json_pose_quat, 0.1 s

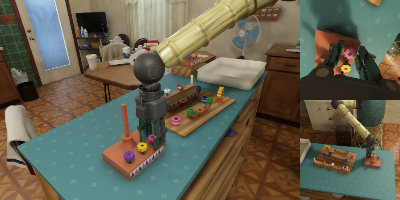R 783 -27 64, 0 0 -100, -99 14 0, 44. Camera 503 370 436, 52 -73 -44, -83 -56 -5
{"arm": {"position": [0.783, -0.027, 0.064], "rotation": [0.000, 0.657, -0.754, 0.000], "gripper": 0.044}}

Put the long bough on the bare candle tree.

{"arm": {"position": [0.784, -0.027, 0.070], "rotation": [0.000, 0.657, -0.754, 0.001]}}
